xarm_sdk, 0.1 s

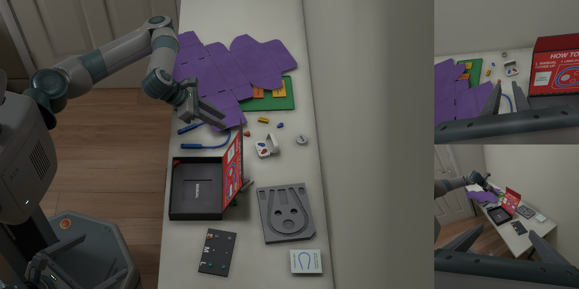R 475 -220 318, 27 81 -52, 93 -36 -8, 128. L 562 386 137, 64 26 -72, 38 -93 1, 30. Base. Camera 964 -679 1531, -22 56 -80, 95 32 -4
right.set_servo_cartesian([475.5, -219.7, 317.7, -171.0, -58.5, 61.0])
right.set_gripper_position(850)
left.set_servo_cartesian([562.1, 386.1, 137.3, 179.4, -43.9, 22.5])
left.set_gripper_position(202)
base.move(0.0, 0.0, 0.0)

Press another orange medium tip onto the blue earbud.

right.set_servo_cartesian([476.0, -220.0, 317.6, -171.1, -58.5, 61.1])
left.set_servo_cartesian([563.7, 312.8, 155.2, 179.9, -44.4, 20.7])
base.move(0.1, 0.1, 0.0)
